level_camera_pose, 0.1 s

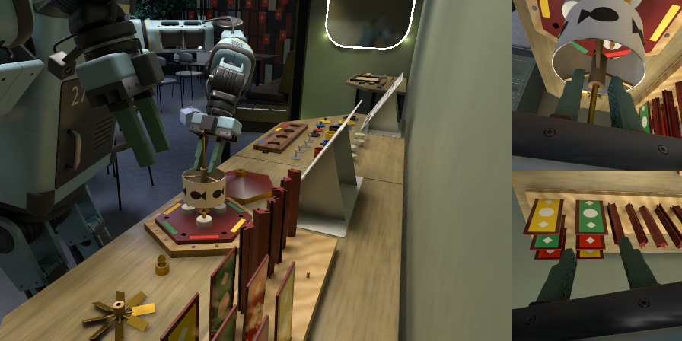R -127 155 450, 33 94 -3, 8 0 100, 48. L -105 310 787, -21 87 -46, 91 0 -42, 28. Base. Camera 468, 2 37 93, 100 -4 0
R468539362533594497508500600048 L474578447479587454591500458028 B500500500

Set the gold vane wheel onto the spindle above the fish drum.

R468541362533594495515500599048 L474575447
